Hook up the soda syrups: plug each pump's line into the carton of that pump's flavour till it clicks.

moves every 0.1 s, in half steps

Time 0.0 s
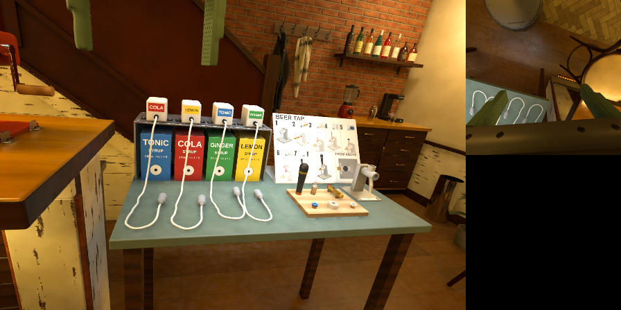C519 R479503317500600500418500443110e562450277

R502498500
B504501497
B515503488
B529505478
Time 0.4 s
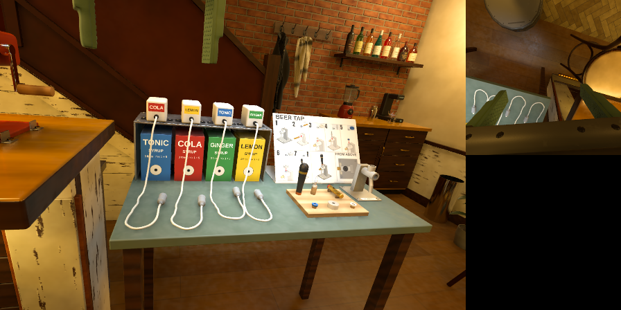C519 R479502319500600500417500444110e560450279

B541506468
B551507461
B556508456
B557508455
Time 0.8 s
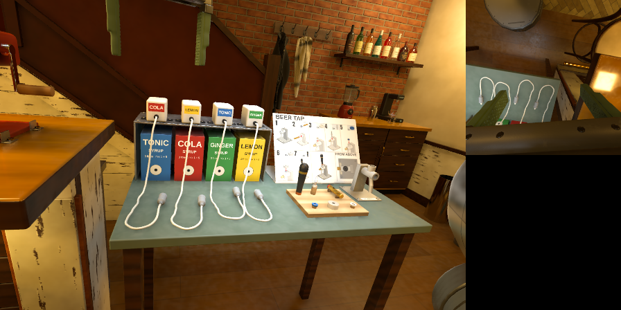C519 R471503354500600500410500456110e549450299

B555508457
B549507462
B539505469
B526504478
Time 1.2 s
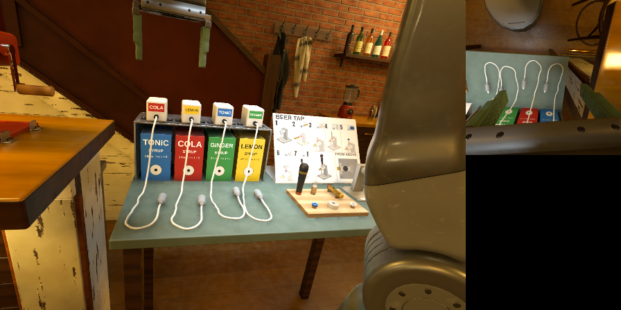C519 R468503380500600500406500465110e539450320

B512502489
hold
hold
hold
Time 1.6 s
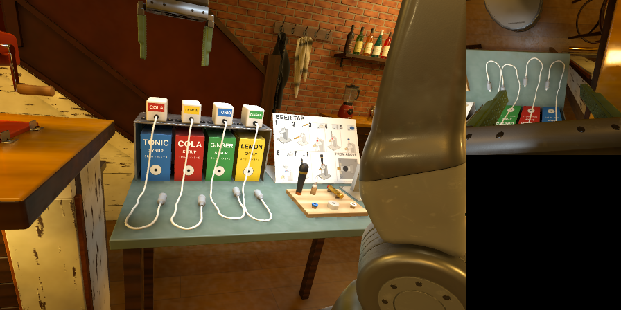C519 R469502384500600500406500467110e539450323

hold
hold
hold
hold
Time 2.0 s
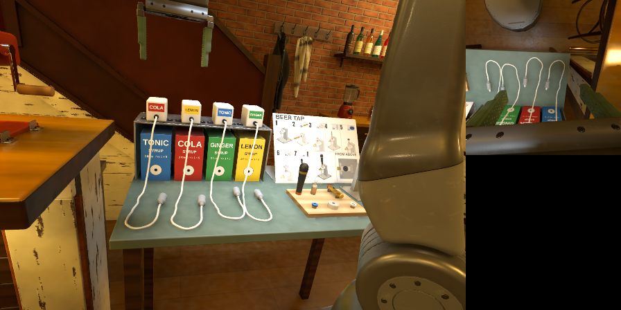C519 R469503384500600500406500467110e538451324

R496518511506502501493
R489542525513506504480
R483562536520510506500
R478576545526510507466
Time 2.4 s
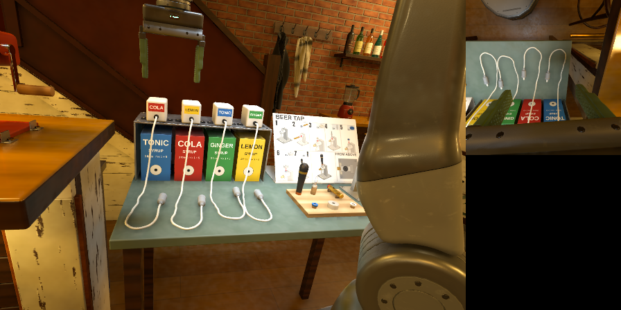C519 R465513390498599511404501472085e537451324

R477582549528512507500
R475584550528512507486
R475584550528512507500
R475584550528512507488
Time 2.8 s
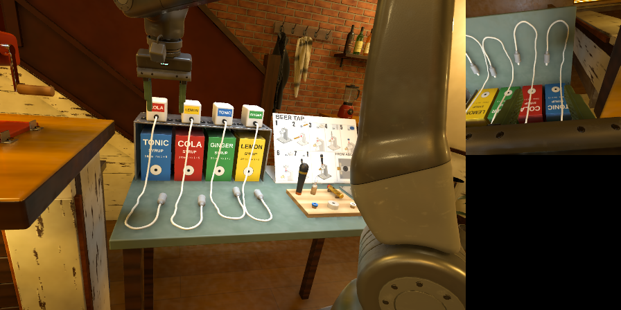C519 R460530400496596529402502480062e532452326

R477580549528512507500
R478574545526510507494
R484558534522508506500
R490538522515506505500
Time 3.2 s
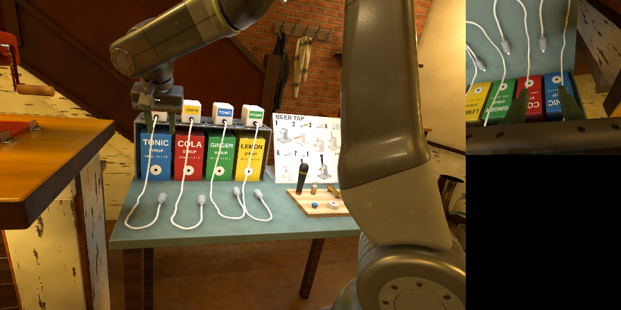C519 R455547410495588548401500488044e524456331

R496518511
hold
hold
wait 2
R504498499
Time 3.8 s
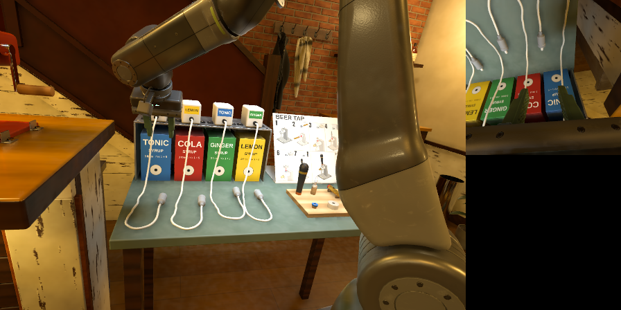C519 R455549411494587549401500489044e522456331

R506496499
hold
hold
hold
R504502499
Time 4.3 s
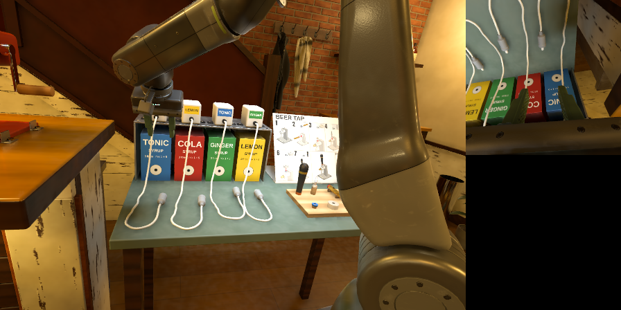C519 R455548411494587549401500489044e522456331

R504512499e500512500
R502524500e500526500
R502534500e500536500
R502544500e498540500
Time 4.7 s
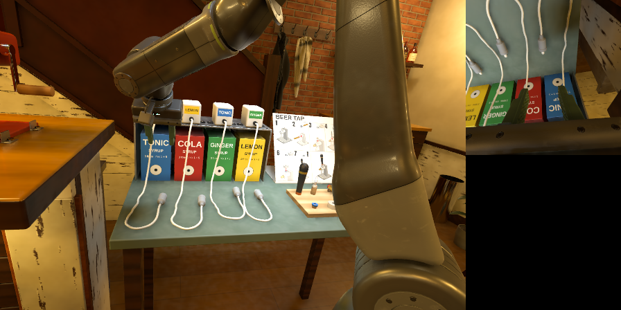C519 R455555411494587549401500489044e522461331

R502548498e496542501
R502542500e498540500
R502536500e500538500
R504536499e500538500
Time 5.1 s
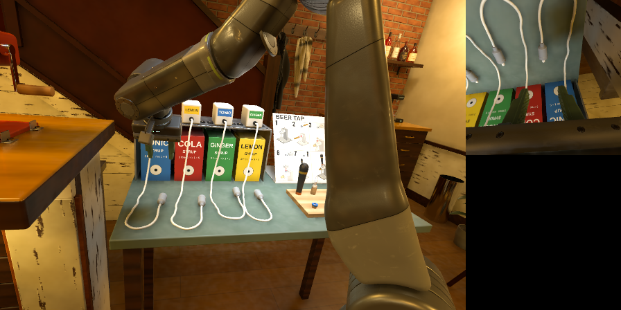C519 R455565411494587549401500489044e522470332

R504534499e502538498
R502534500e502540498
R502540500e500542500
R502540498e500542500
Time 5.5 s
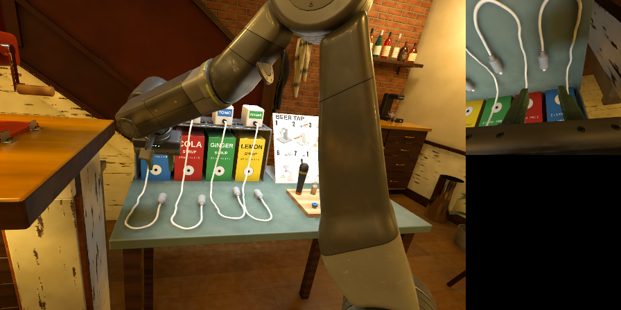C519 R455573411494587549401500489044e522479332

R502540500e500542500
R502540500e500542500
R502540500e500542500
R502534500e502540498
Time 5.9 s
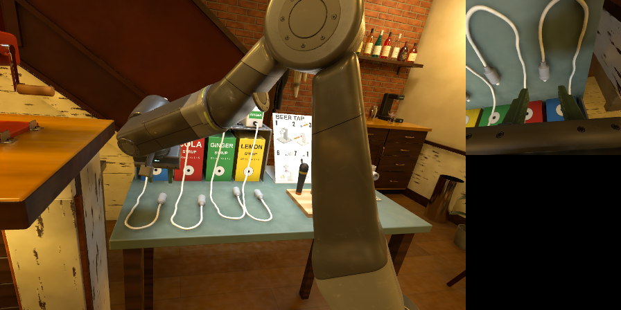C519 R455583411494587549401500489044e522489332

R502524500e505538497
R504512497e504522497
R504504497
R502500500
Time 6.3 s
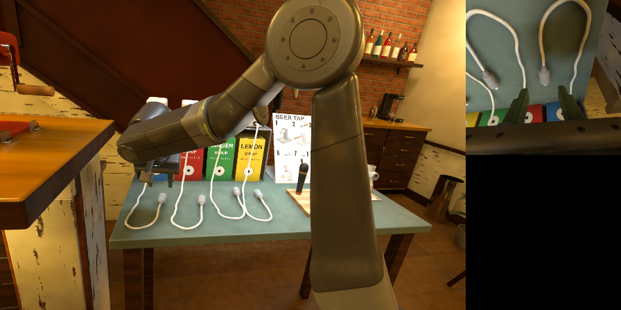C519 R455586411494587549401500489044e523494331

hold
hold
hold
R502516508
R500534518502500500500
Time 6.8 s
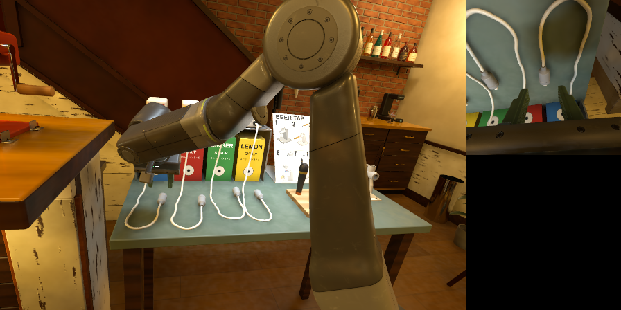C519 R455587412494587549401500489044e522494332

R497544525
R497546525
R497548527
R497548527
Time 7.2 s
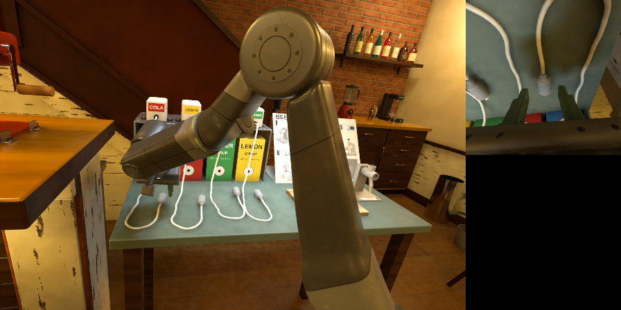C519 R454598418495586550401500489044e515498338

R498540523
R499530516500502500500
R500516508
R502504502
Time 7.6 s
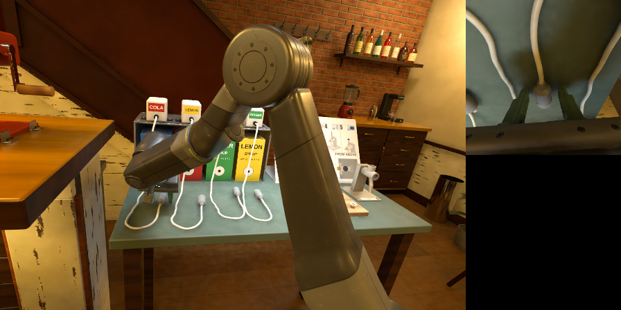C519 R453605422495587550401500490044e511502342

hold
R502498500500500500460
R502498500500500500460
R502498498500500500460
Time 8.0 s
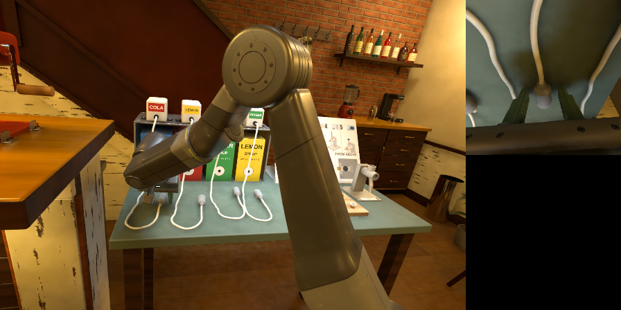C519 R453605422495587550401500490044e511502342

hold
hold
R504498499500500502477
hold
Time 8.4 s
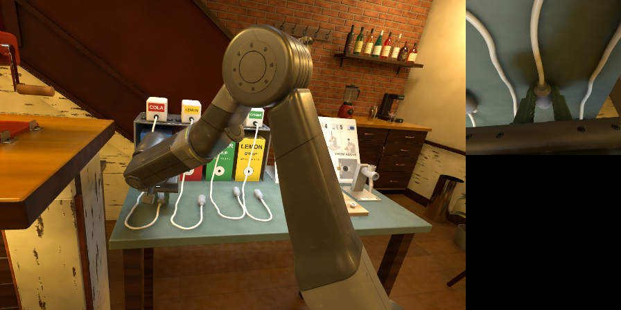C519 R453605422495587550401500490023e511501342

R502498500
hold
hold
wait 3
R502474498
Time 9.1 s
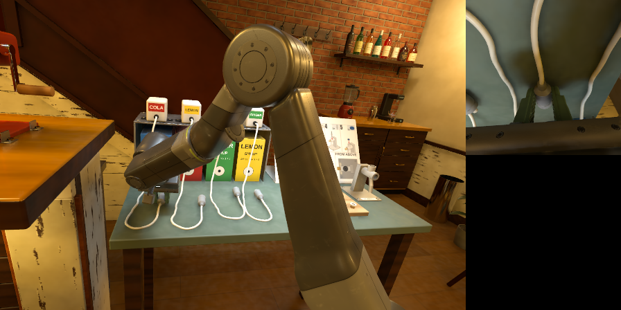C519 R453605422495586550401500490023e511501342

R504450499
R517428505500498500500
R533422512500496500500
R560448523500492500500
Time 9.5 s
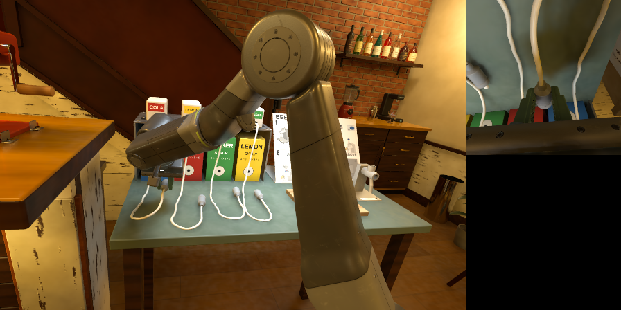C519 R455593423494586550401500489023e519497338

R580482535500490498500
R587504546500490498500
R578512554500490500500
R548520566500494500500
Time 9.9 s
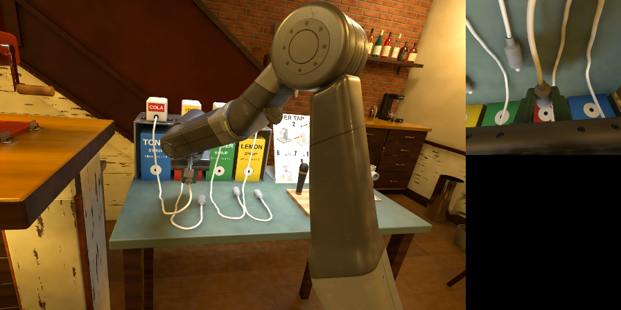C519 R474591433490587549402500480023e527494341

R517524574500498500500
R493526575
R479520567
R470510545
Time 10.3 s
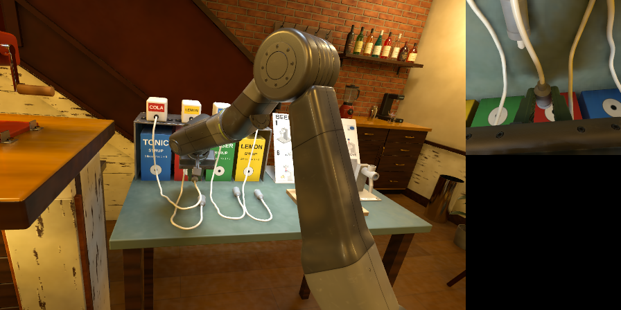C519 R474596449490587548402500479023e522501352

R467500521
R479496506
hold
hold
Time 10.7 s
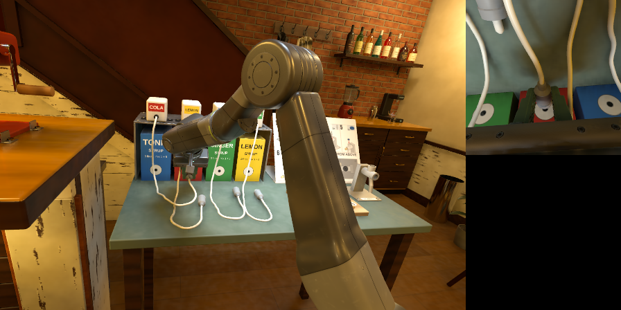C519 R469596453490587549402500479023e519503355

hold
R502500500500498500500
R501500504
R500500508
R498498509
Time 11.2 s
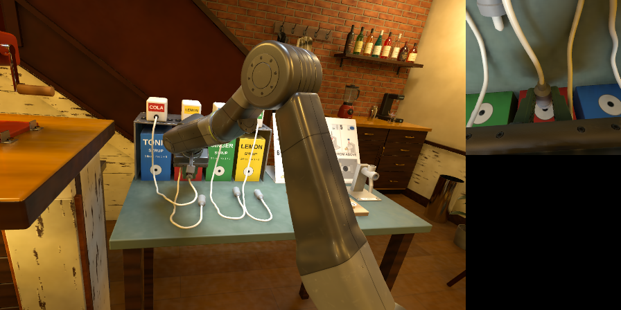C519 R469597453490587548402501478023e518504356

R500498508
R500498510500500502500
R500498510
R500498510
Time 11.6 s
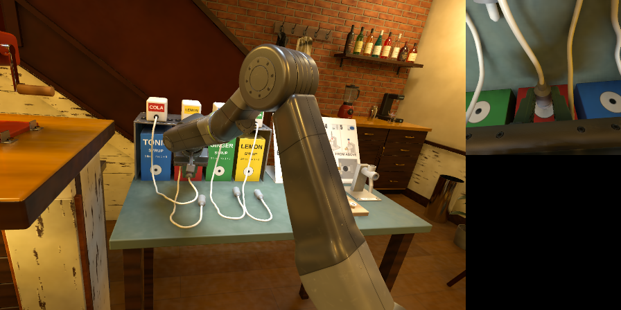C519 R468597456489587548402500478023e518505357

R500498510
R498498511
R498498511
R496498513
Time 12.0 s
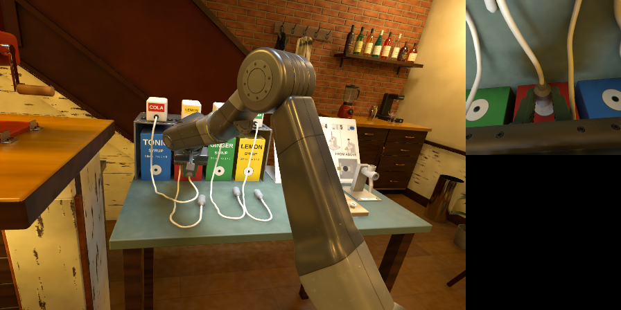C519 R468597458489587548402500479023e517506359

R496498513
R496498513
R497498515
R496498519
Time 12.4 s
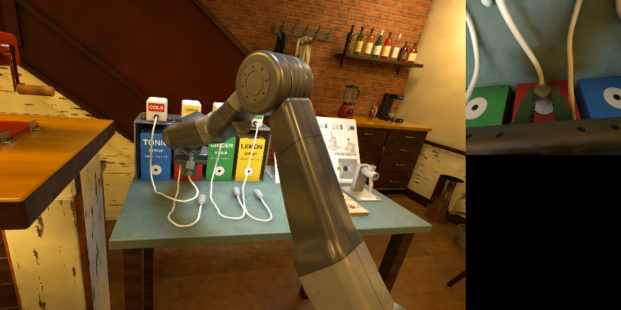C519 R468596459490587547402500479023e516507360

R494500522
R494500522
R495498524
R502498500502500502500
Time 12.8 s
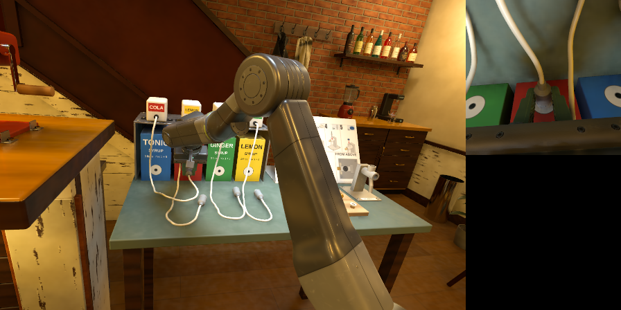C519 R467597461490588547402500478023e516508361

R502498498
hold
hold
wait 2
R502498498
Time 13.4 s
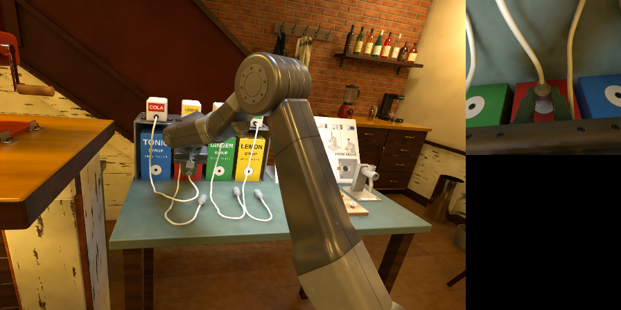C519 R467597461489587548402500478023e516507361

R503498495
hold
R503498495502500500500
hold
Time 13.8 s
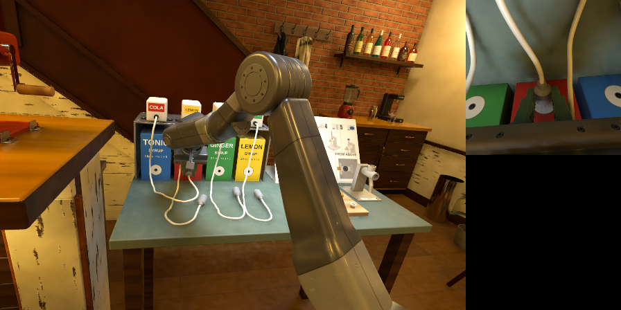C519 R467597461489587548402500478023e516507360

hold
R502498498
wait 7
R502498500500500500521
hold
hold
hold
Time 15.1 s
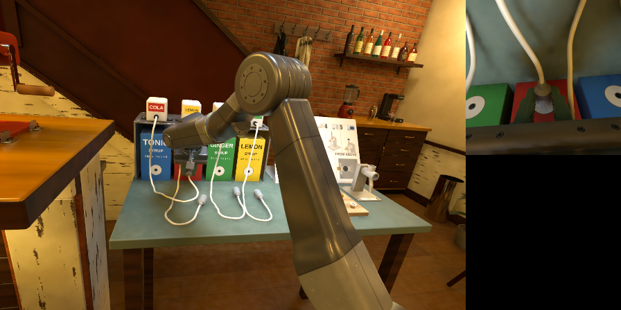C519 R467597461489587548402500478028e516507360

hold
hold
hold
hold
R505478485
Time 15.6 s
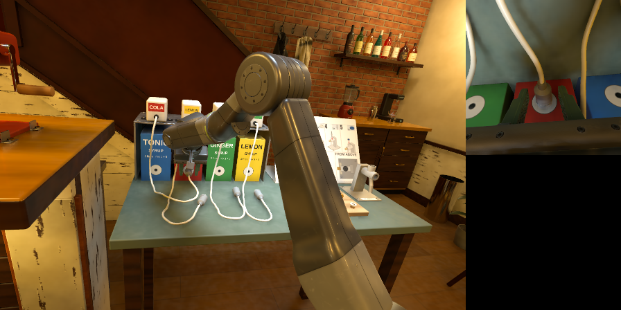C519 R467597461489587548402500478044e516507360

R508456470
R517438454
R529438443
R548454433
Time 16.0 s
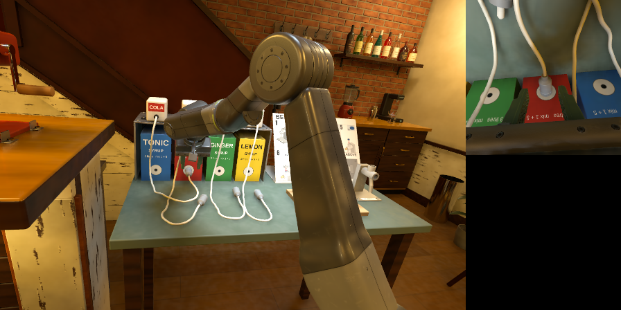C519 R471585452489587549402500478044e523500351

R564474430
R577488436
R586498448500502500500
R595504463500504500500
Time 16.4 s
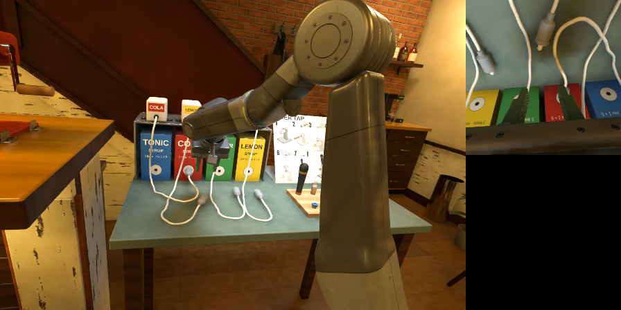C519 R487582438489587549402500479044e535491338

R599508476500506500500
R596512489500508500500
R589514494500506498500
R569512498500504498500
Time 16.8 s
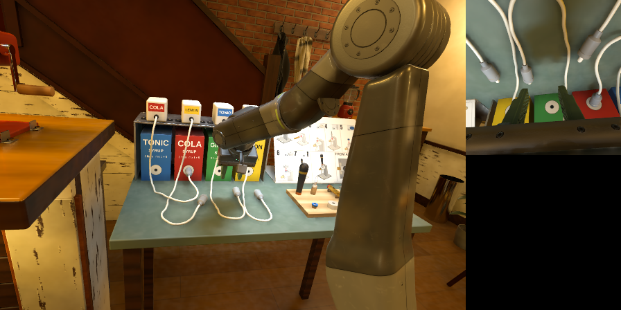C519 R508585435492587549401500483044e545488333

R547506499500504500500
R524504499
hold
hold
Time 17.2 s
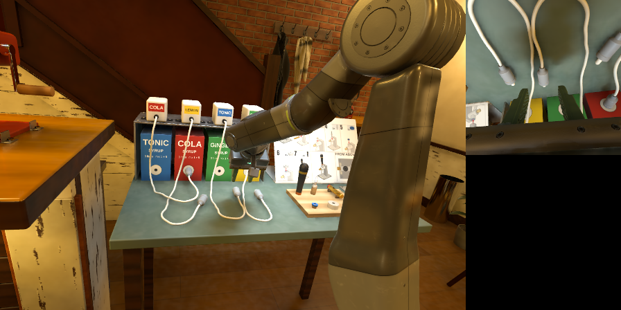C519 R514586435492587549401500485044e546488332

R500498498
hold
hold
R498498498
hold
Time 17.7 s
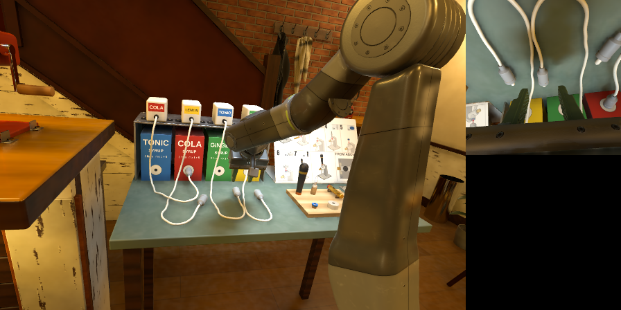C519 R514586435492587549401500485044e546488332

hold
hold
R498516511500500500493
R496532519
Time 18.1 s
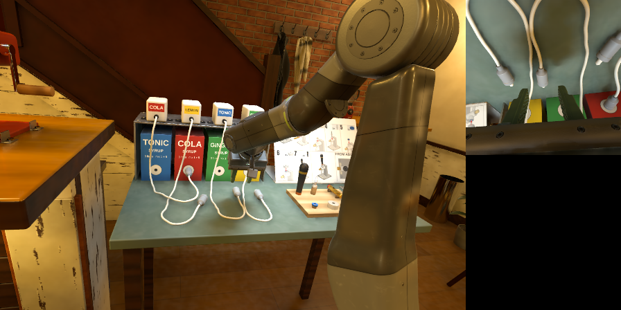C519 R514588436492587549401500485044e546488333

R495542525
R495544527
R495546527
R495544527
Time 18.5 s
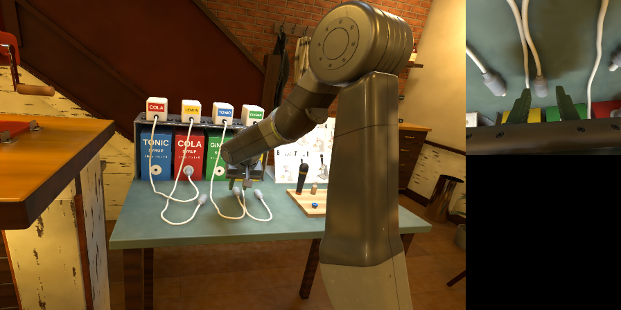C519 R512599442493587549401500485037e541492343

R496536523500498500500
R497528517500498500492
R502516508
R507504503
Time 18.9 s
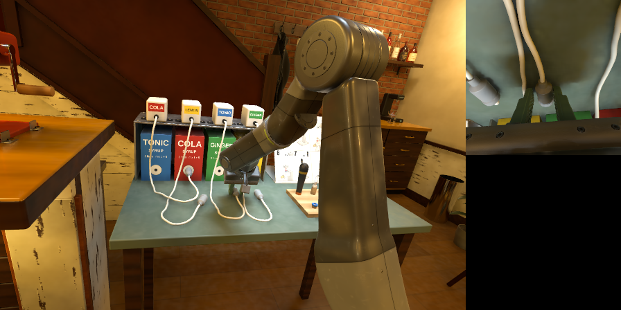C519 R512604446492587549401500484029e538495349

hold
hold
hold
R502498498500500500471
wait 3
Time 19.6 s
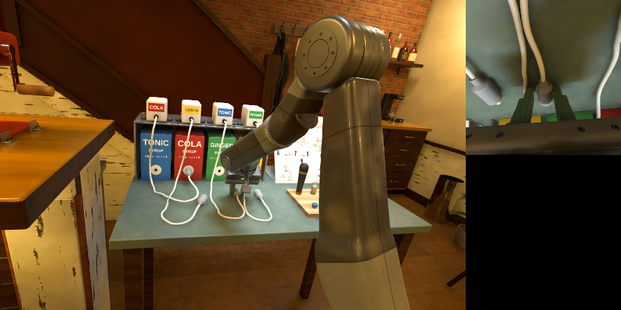C519 R512604446492587549401500484029e538494349

hold
hold
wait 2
R500474498
R498448498
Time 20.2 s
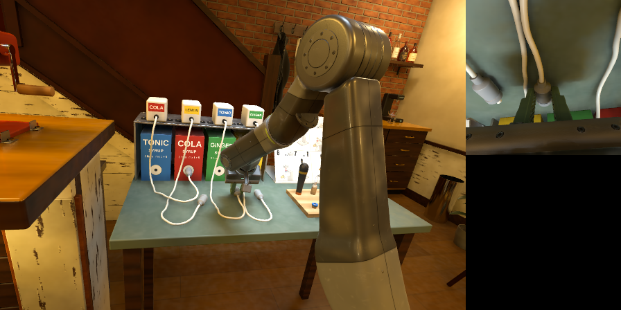C519 R512603446492587549401500484023e538494348

R486426493
R469422488
R439448480
R413480473500498500500
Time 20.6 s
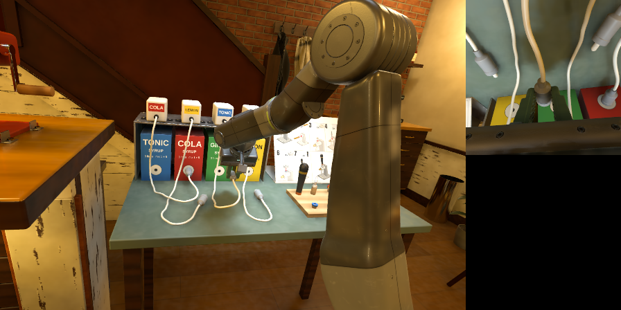C519 R507588444492587549401500484023e540491341

R400498469
R400502467500496502500
R402502467
R402502467
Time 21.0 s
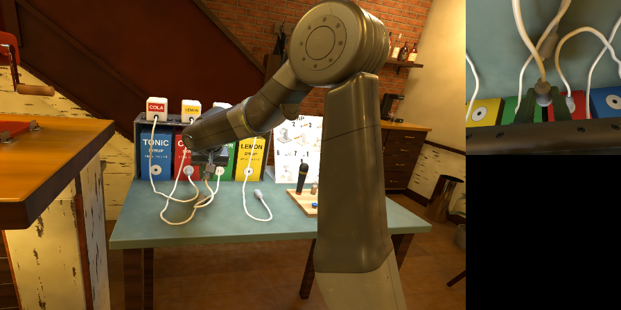C519 R482588437491587549402500482023e532493340

R400502467500498500500
R400504469498496500500
R403504475
R407508486500498502500
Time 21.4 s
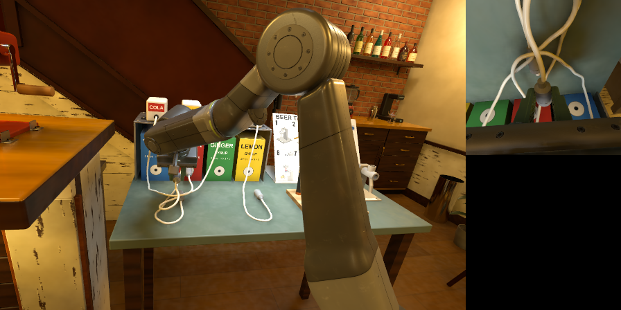C519 R460589430491587548402500481023e521497341

R424516517
R447522551500498502500
R465524568
R473520567
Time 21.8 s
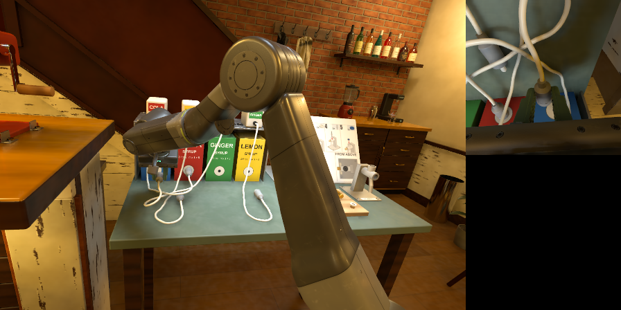C519 R446594439490587548402500480023e509505349

R471510547
R470502524
R481498508
hold
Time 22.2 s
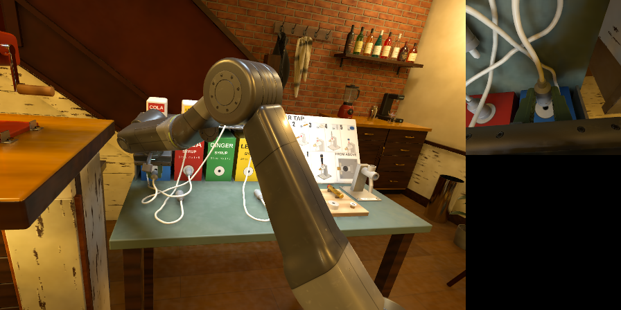C519 R440596446490587548402500480023e504511354

hold
hold
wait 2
R502496500
R504496499
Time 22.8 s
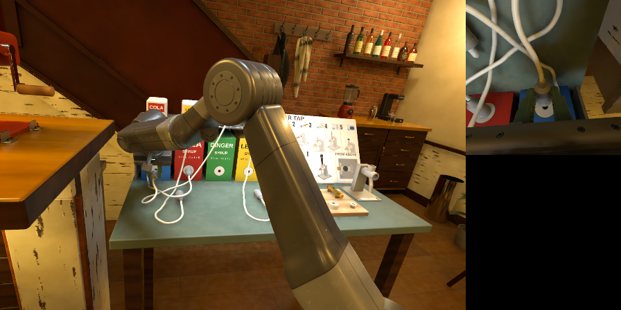C519 R440595446489587549402499479023e504511354

hold
hold
hold
R500498502
R499498504500500498500
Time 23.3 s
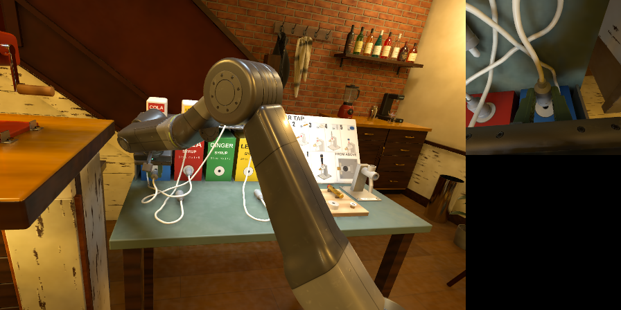C519 R440595447489587549402499479023e504511354

R499500506
R500500508
R500498510
R500496510
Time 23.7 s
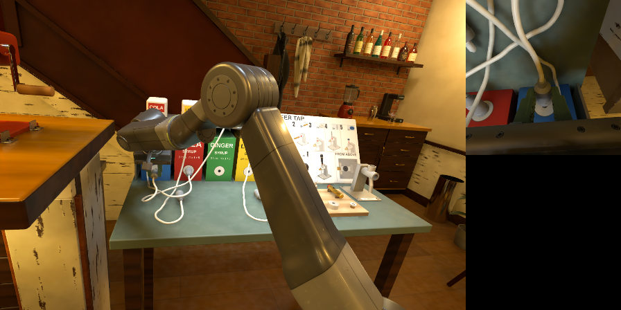C519 R440595449490587548402500480023e503513356

R500498508
R500498508
R500498510
R500498510
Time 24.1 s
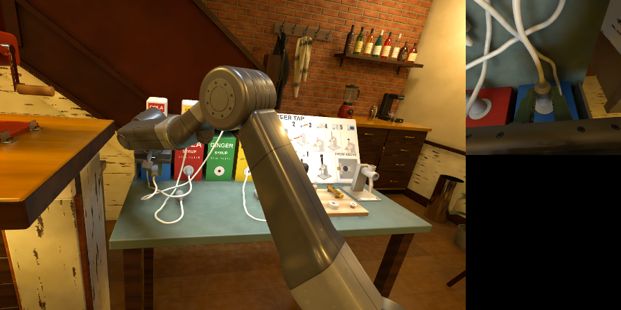C519 R439596451491587548402501480023e502514357

R498498511500498502500
R498498513
R498498513
R498498513
